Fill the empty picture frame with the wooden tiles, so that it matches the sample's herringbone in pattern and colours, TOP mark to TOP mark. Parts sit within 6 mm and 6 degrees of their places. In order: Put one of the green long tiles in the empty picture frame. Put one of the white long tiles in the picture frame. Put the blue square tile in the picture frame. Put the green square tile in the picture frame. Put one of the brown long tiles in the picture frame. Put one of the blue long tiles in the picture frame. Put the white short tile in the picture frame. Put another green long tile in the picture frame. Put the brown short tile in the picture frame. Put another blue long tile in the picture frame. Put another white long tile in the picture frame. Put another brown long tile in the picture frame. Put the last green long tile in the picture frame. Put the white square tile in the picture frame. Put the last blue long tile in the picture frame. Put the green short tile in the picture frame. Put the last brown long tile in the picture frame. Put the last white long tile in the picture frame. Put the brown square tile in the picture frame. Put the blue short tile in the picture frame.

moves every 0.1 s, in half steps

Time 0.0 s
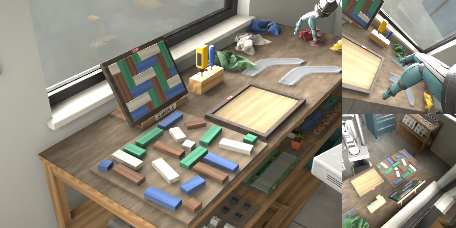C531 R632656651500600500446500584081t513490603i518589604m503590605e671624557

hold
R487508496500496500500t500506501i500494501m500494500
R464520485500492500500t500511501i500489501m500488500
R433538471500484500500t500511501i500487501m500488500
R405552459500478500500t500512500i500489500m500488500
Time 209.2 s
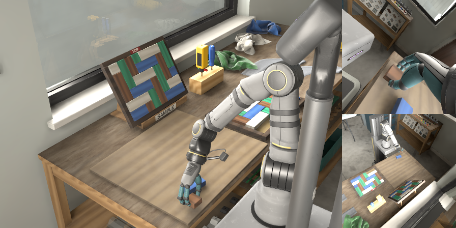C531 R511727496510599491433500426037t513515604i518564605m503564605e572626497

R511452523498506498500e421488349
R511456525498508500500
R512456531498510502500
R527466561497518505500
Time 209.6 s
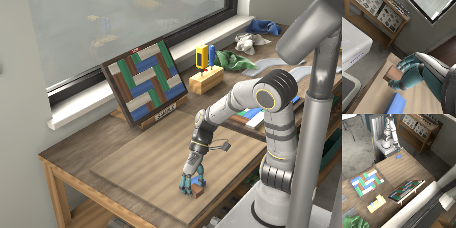C531 R512720499510599490430500429036t513515604i518563605m503564605e561624477

R541478595497528505500
R555490624495536505500
R563496637497542506500
R568498640497542506500e597508604
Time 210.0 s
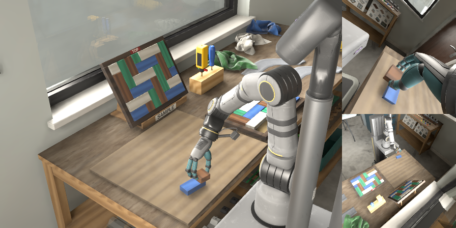C531 R519717515505599486419496442036t513515604i518563605m503564605e567624486

R572500639499544506500e595516592
R573502637499544506500e590524580
R575502637499544506500e580528566
R579502632499544504500e568530555
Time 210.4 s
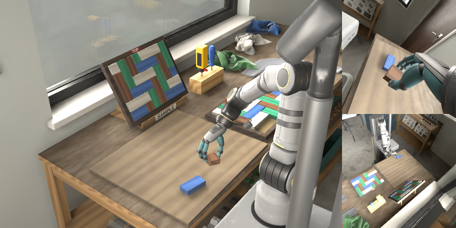C531 R530717536497599485408492462036t513515604i518563605m503564605e582627500

R583500632499544504500
R585500630499546506500
R588500627501546506500
R590500625501546506500
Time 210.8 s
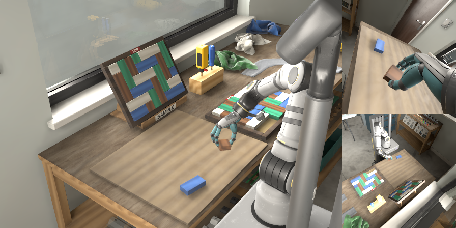C531 R543717557491598485402488485036t513515604i518563605m503564605e591632507

R592500623501544506500
R595500620501544506500
R597502618503544506500
R601500615503544506500
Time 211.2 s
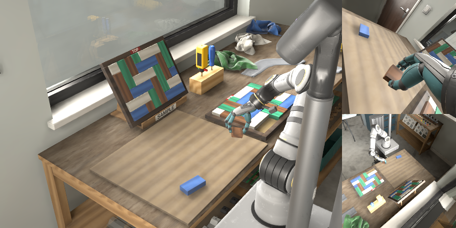C531 R558717576484598488402485509036t513515604i518563605m503564605e598638513

R602500613503546508500
R604500613503546508500
R606500611505546505500
R608500606505544505500
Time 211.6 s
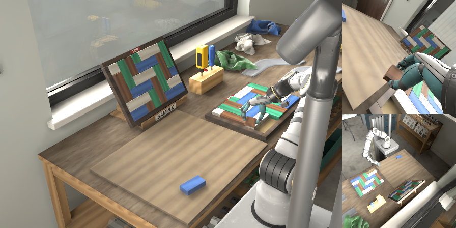C531 R574717593478597494407481532036t513515604i518563605m503564605e604646519

R609500604505544505500
R609500602505544505500
R606504596505542505500
R585520577505534503500
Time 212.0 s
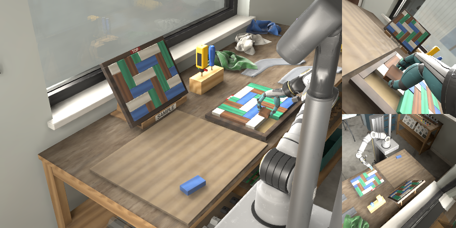C531 R591717609474597501418478553036t513515604i518563605m503564605e608656525

R558534555505524503500
R530534530
hold
hold
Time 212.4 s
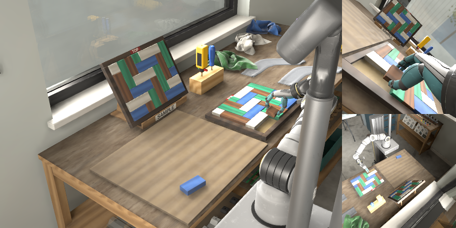C531 R599722616473596505424476560036t513515604i518563605m503564605e610664529

R498500502502502498500
hold
hold
hold
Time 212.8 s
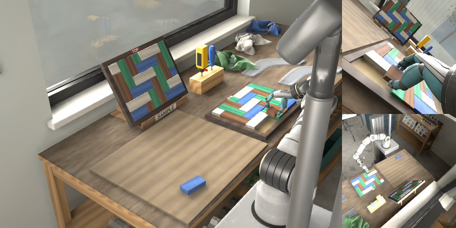C531 R599722617474596506424476561036t513515604i518563605m503564605e610664528

R500514500500500502500
R502530500498500502500
R504540501
R505538503
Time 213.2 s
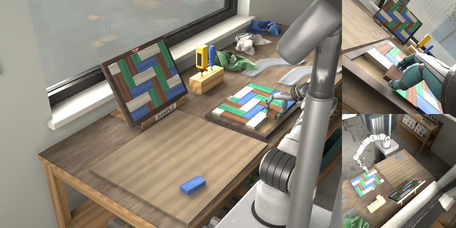C531 R599726616473596505425475561036t513515604i518563605m503564605e610666529

R505530505
R503522506t501510499i499493499m500496500
Rt500504500i500498500m500499500
R498508502t500499500i500501500m500501500
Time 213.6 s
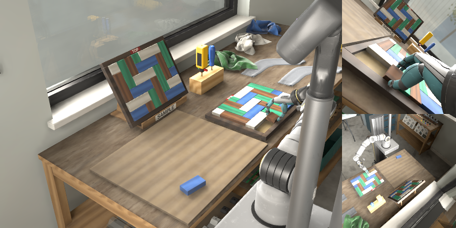C531 R600730617473596505425476561037t514514604i518564606m503564605e610669530

R498502502t499499500i500501500m500502500
R497498505t499498500i500502500m500502500
Rt499497500i500502500m500503500
Rt499494500i500506500m500505500
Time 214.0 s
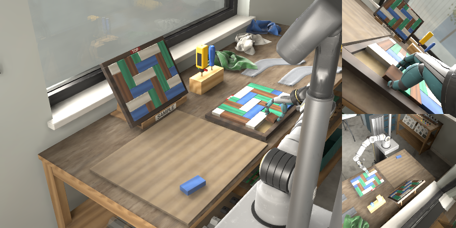C531 R600730618473596505425476561041t514512604i518566606m503567605e610669531

R498498500t499494500i500505500m500504500
Rt499494500
Rt499495500
hold
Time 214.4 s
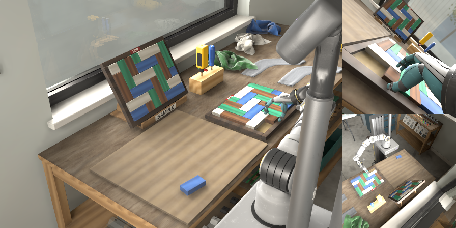C531 R599729618473596505425476561051t513507604i518571606m503570605e610669531

R498496500t499497500
R498480500
R498460500
R498444500t500502500
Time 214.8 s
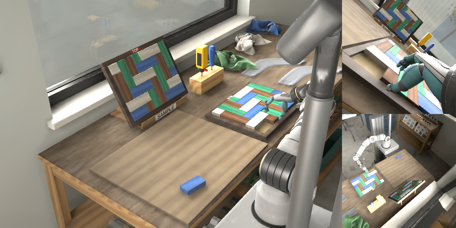C531 R599726618473596505425476561053t512505604i518571606m503570605e610668530

R498442500
R498456500
hold
Rt500501500
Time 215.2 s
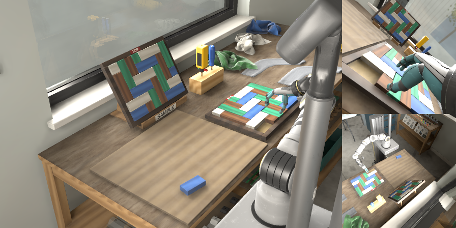C531 R599720618473596505425476561051t512507605i518571606m503570605e609665529

hold
hold
B500499500
B500491500
B500477500
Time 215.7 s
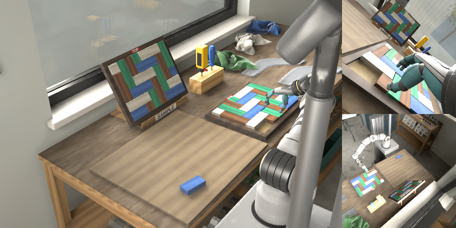C531 R600719618473596505425476561050t513508605i518571606m503570605e610665530

R503502504 B500461500
B500450500
B500445500
B500446500
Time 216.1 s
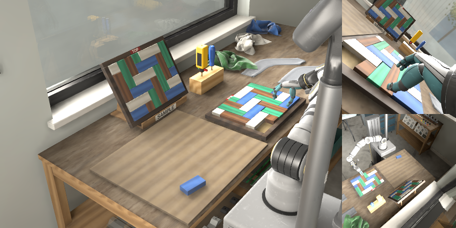C531 R612720633473596505425476561050t513508605i518571606m503570605e621665545

B500454500
B500468500
B500485500
hold
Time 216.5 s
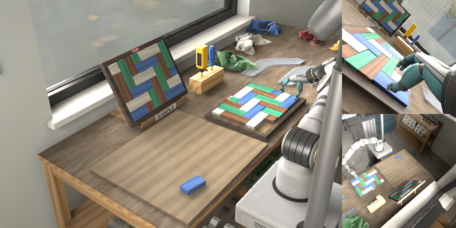C531 R621720645473596505425476561050t513508605i518571606m503570605e630665556

hold
hold
hold
R475498491499504496500t500499500m500501500
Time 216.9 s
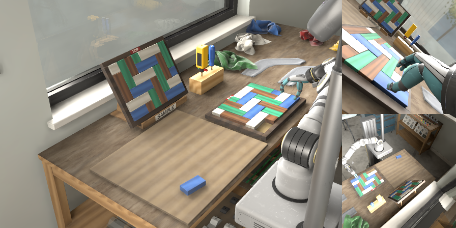C531 R621720644473596505425476561050t513508605i518571606m503570605e630665556

R445498479497510492500
R408496464494516487500
R380498452492520483500
R363498442489522481500
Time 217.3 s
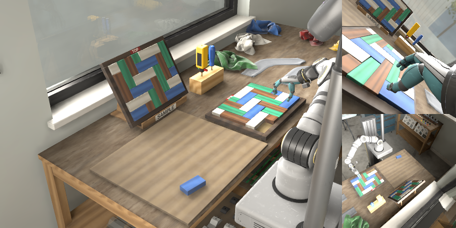C531 R610719640478598505428481567051t512507605i518571606m503571605e627653550

R356500439489524479500
R356500435487524480500
R357500433487524482500
R361500430487522482500
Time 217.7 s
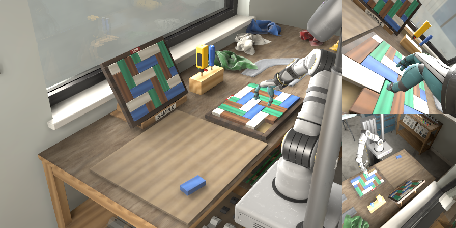C531 R588719630489599501436493576052t512507605i518571606m503571605e614638543

R363500426490522483500
R366500422490520485500
R369498417492518485500
R375498410492514487500
